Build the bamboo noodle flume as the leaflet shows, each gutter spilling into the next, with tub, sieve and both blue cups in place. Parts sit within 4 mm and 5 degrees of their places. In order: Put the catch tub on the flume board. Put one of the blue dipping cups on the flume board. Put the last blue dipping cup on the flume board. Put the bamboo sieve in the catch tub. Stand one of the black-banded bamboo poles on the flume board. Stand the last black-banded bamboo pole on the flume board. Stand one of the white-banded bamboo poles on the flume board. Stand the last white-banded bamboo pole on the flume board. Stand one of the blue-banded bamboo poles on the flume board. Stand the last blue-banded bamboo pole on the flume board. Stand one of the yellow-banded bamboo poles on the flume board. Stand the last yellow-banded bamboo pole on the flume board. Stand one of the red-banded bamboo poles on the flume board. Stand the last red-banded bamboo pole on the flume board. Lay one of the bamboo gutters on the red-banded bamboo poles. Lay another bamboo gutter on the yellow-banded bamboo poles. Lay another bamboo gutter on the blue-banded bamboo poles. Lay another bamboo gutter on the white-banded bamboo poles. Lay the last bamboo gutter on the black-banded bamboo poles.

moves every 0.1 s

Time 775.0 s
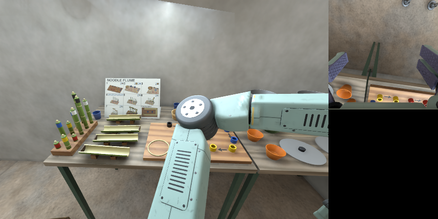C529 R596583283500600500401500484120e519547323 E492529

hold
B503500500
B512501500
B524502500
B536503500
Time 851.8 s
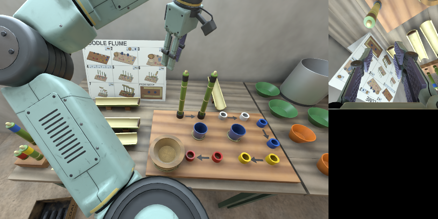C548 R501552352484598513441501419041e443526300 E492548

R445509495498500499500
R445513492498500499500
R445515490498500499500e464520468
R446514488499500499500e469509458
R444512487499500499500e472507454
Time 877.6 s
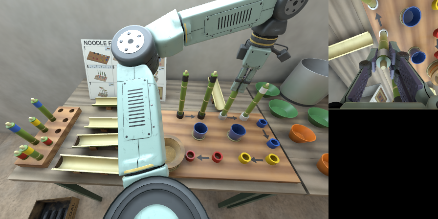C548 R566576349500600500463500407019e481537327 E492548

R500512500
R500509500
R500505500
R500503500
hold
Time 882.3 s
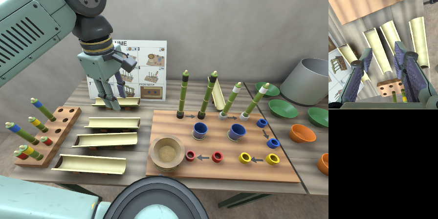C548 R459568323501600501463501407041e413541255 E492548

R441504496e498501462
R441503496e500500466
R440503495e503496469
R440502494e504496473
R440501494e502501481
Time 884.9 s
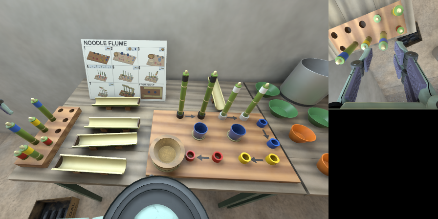C548 R369579313500600501463501407041e411547238 E492548

R500519500
R500525500e499505493
R500527500e501500492
R501525499e500501493
R500519499
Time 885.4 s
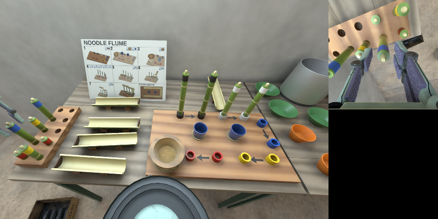C548 R369591312500600500463500407041e410549235 E492548

R500515500
R500510500
R500507500
hold
hold
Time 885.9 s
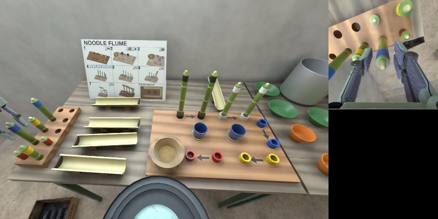C548 R369595312500600501463500407041e410552234 E492548

R500500500500500500460
hold
hold
hold
hold
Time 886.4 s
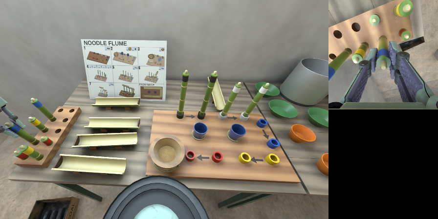C548 R369595312500600501463500407020e410552234 E492548

hold
hold
hold
hold
hold
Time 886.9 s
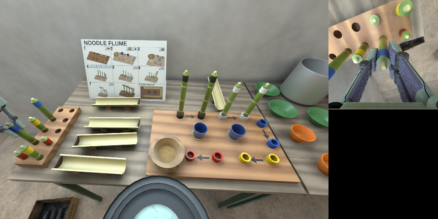C548 R369595312500600501463500407019e410552234 E492548

R500494500
R500487500
R501476500
R502467501
R506458502
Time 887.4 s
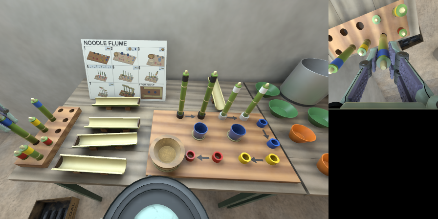C548 R369584313500600501463501407019e411548235 E492548

R513455503
R526459505499499500500
R539467508e505488502
R549478509500499500500e501497499
R554487509500499499500
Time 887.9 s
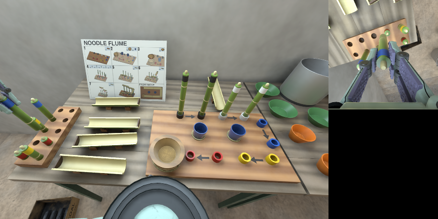C548 R387567316499600500465500406019e414540237 E492548

R559494508500498499500e500501497
R559498507500498499500e500501498
R560503506500498499500
R559505505
R560506503500498499500e499501503
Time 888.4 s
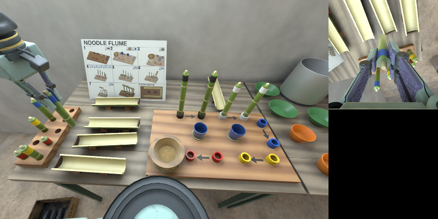C548 R417567320499600500467500405019e414539236 E492548

R560506501500498499500
R560507500500498499500e498501508
R559506499500498498500e498501512
R561506498500498498500e498501516
R559505497500498499500e499500521
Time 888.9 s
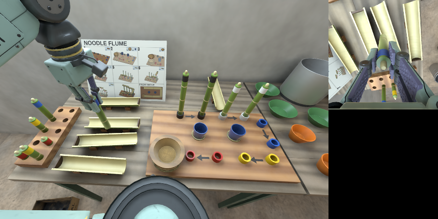C548 R448570319499600500471500404019e414539241 E492548

R560504498500498499500e499500527
R561503498500498499500e502496531
R561502498500497499500e505494536
R560501498e508491538
R561500499500498499500
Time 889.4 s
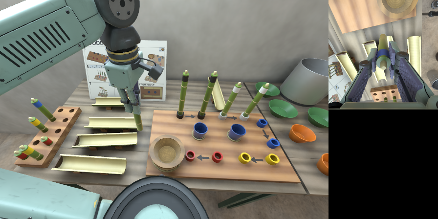C548 R479571319499600500475500403019e416536257 E492548

R562498499500498499500e517483541
R561497500500498499500e519493553
R561496502500498498500e521504565
R561495503500498499500e528502566
R560495503500498499500e535500562
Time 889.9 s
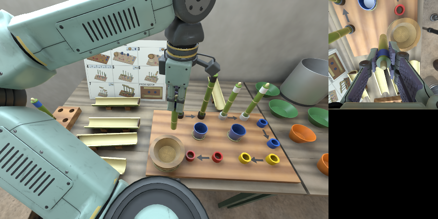C548 R510569319499600500478500402019e427531284 E492548

R561494503500498499500e542501560
R560494504500498499500e547503556
R559495505e550499546
R559495506501498499500e553498540
R561496507e556498536
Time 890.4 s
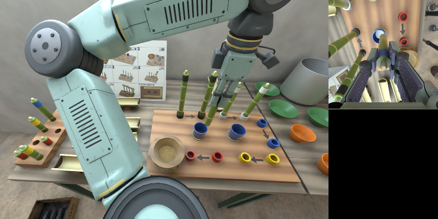C548 R540566322499600500482500402019e452530311 E492548

R560497508501498499500e558503533
R559499509e558505528
R560501510500498499500e558502520
R560504511500498499500e556498512
R558506512501498499500e554498507
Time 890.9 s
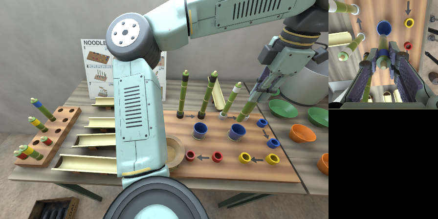C548 R570566327499600499485499401019e482530324 E492548

R557509514501498499500
R557513516
R555519518501498499500
R551522518
R542523517501499499500
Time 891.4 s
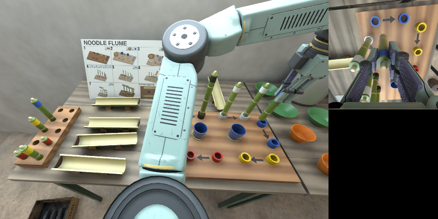C548 R598574335499600500488500401019e509534326 E492548

R534522516501499499500
R522517512
R513511508
R505506505
hold
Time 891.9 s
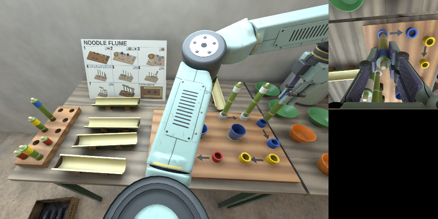C548 R607581339499600500489500401019e520539326 E492548

hold
R500500501
hold
R500504501
R500508501499500500500
R500513501
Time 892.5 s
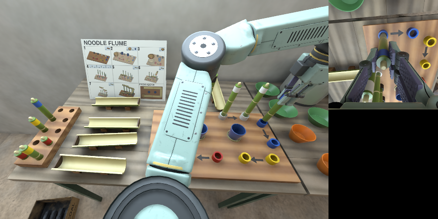C548 R607582339500600500489500401019e520539326 E492548

R500514501
R500515500
R500514500
R500512500
R500509501
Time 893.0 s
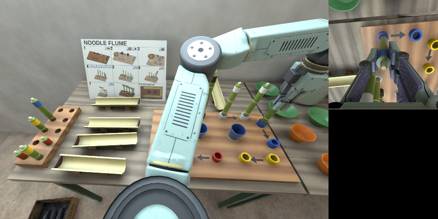C548 R607590339500600500489500401019e519543328 E492548

R500505500
R500503500
R500502500
hold
hold
R500501500500500500521
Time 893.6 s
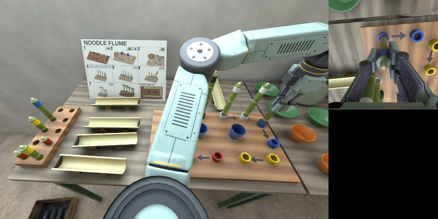C548 R607591339500600500489500401019e519543328 E492548

hold
hold
hold
hold
hold
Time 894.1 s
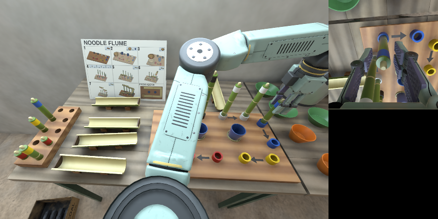C548 R607591339500600500489500401040e519543328 E492548

hold
hold
R500495500
R500488500
R500478500
R500472500
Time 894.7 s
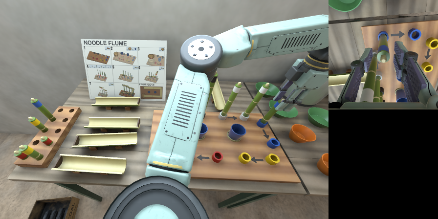C548 R607587339500600500489500401040e519541327 E492548

R499469499
R497471498
R490473494
R481475490
R468477485
